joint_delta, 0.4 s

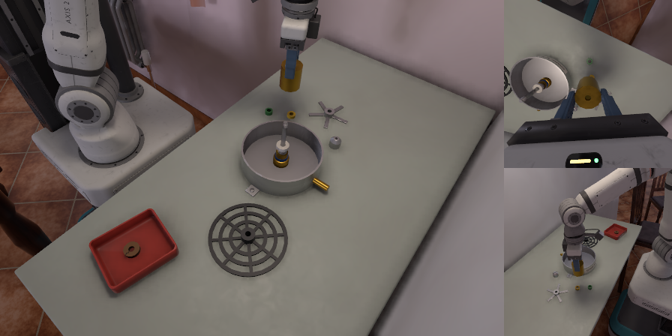R joints -48 9 106 0 65 19, 365 335 160, 0 0 -100, -48 88 0, 47. Torso joints 363. Camera 719 -205 604, -40 47 -79, 75 66 1

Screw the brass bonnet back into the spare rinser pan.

R619466479498555382490
